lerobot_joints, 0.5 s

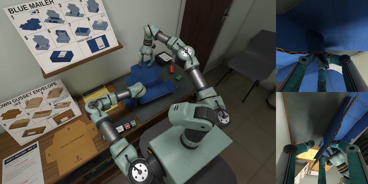R joints 114 18 -110 38 -93 122 -8, 630 -181 231, -5 25 -97, -97 22 10, 45, tips 0 -31 147, 26 15 147, -26 15 147. L joints 95 13 -99 106 -148 88 157, 552 -50 52, 54 -17 -82, 16 98 -10, 0, tips 0 9 144, 4 -3 146, -5 -3 145. Torso joints 286. Base. Camera -42 234 862, 57 -29 -77, -52 -85 -6
{"right_j1.pos": 114.3, "right_j2.pos": 17.5, "right_j3.pos": -110.3, "right_j4.pos": 37.7, "right_j5.pos": -93.2, "right_j6.pos": 121.5, "right_j7.pos": -7.6, "right_grip.pos": 32, "right_thumb_x.pos": 0.0, "right_thumb_y.pos": -30.6, "right_thumb_z.pos": 147.1, "right_index_x.pos": 26.5, "right_index_y.pos": 14.9, "right_index_z.pos": 146.6, "right_middle_x.pos": -26.4, "right_middle_y.pos": 15.3, "right_middle_z.pos": 146.9, "left_j1.pos": 95.2, "left_j2.pos": 12.6, "left_j3.pos": -98.9, "left_j4.pos": 105.6, "left_j5.pos": -147.7, "left_j6.pos": 88.0, "left_j7.pos": 156.5, "left_grip.pos": 0, "left_thumb_x.pos": 0.0, "left_thumb_y.pos": 9.1, "left_thumb_z.pos": 144.4, "left_index_x.pos": 4.3, "left_index_y.pos": -3.1, "left_index_z.pos": 145.5, "left_middle_x.pos": -4.9, "left_middle_y.pos": -3.5, "left_middle_z.pos": 145.3, "t1.pos": 286.4, "forward.pos": 0.0, "left.pos": 0.0, "turn_left.pos": 0.0}

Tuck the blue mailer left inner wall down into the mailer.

{"right_j1.pos": 118.8, "right_j2.pos": 32.8, "right_j3.pos": -101.7, "right_j4.pos": 77.0, "right_j5.pos": -96.4, "right_j6.pos": 102.1, "right_j7.pos": 23.9, "right_grip.pos": 31, "right_thumb_x.pos": 0.0, "right_thumb_y.pos": -30.4, "right_thumb_z.pos": 147.1, "right_index_x.pos": 26.5, "right_index_y.pos": 15.3, "right_index_z.pos": 146.6, "right_middle_x.pos": -25.4, "right_middle_y.pos": 12.6, "right_middle_z.pos": 146.2, "left_j1.pos": 94.6, "left_j2.pos": 12.6, "left_j3.pos": -99.1, "left_j4.pos": 105.3, "left_j5.pos": -147.2, "left_j6.pos": 88.0, "left_j7.pos": 156.5, "left_grip.pos": 28, "left_thumb_x.pos": 0.0, "left_thumb_y.pos": -17.9, "left_thumb_z.pos": 125.3, "left_index_x.pos": -29.4, "left_index_y.pos": 16.5, "left_index_z.pos": 110.6, "left_middle_x.pos": 28.4, "left_middle_y.pos": 16.0, "left_middle_z.pos": 110.5, "t1.pos": 286.2, "forward.pos": 0.0, "left.pos": 0.0, "turn_left.pos": 0.0}
